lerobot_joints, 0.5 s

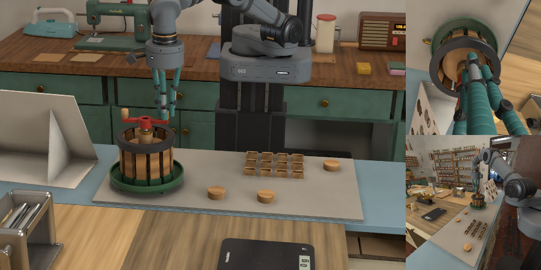R joints -37 76 50 51 -29 95 143, 552 -205 222, -1 -1 -100, 51 86 -1, 20. Torso joints 850. Camera 2239 97 894, -91 -11 -40, -12 99 1
{"j1.pos": -37.0, "j2.pos": 75.8, "j3.pos": 49.6, "j4.pos": 51.3, "j5.pos": -29.5, "j6.pos": 95.2, "j7.pos": 143.2, "grip.pos": 15, "t1.pos": 849.6}

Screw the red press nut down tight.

{"j1.pos": -11.1, "j2.pos": 47.5, "j3.pos": 56.7, "j4.pos": 37.0, "j5.pos": -33.0, "j6.pos": 104.9, "j7.pos": 140.8, "grip.pos": 11, "t1.pos": 849.6}
